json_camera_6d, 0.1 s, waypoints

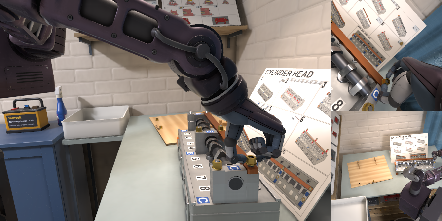R 138 86 345, 5 98 21, 98 -9 15, 8, tips 15 24 90, 15 54 92, 6 37 59, -8 34 53, -18 33 48. Base. Camera 294, -5 -98 -21
{"arm": {"position": [0.138, 0.086, 0.345], "rotation": [-0.167, -0.199, 0.966, 0.985, -0.086, 0.153], "gripper": 0.008, "thumb": [0.015, 0.024, 0.090], "index": [0.015, 0.054, 0.092], "middle": [0.006, 0.037, 0.059], "ring": [-0.008, 0.034, 0.053], "little": [-0.018, 0.033, 0.048]}, "base": [0.000, 0.000, 0.000]}

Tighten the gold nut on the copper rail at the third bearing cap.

{"arm": {"position": [0.138, 0.086, 0.345], "rotation": [-0.167, -0.198, 0.966, 0.985, -0.086, 0.152], "gripper": 0.005, "thumb": [0.004, 0.027, 0.090], "index": [0.025, 0.050, 0.092], "middle": [0.006, 0.037, 0.059], "ring": [-0.008, 0.034, 0.052], "little": [-0.018, 0.033, 0.048]}, "base": [0.000, 0.000, 0.000]}
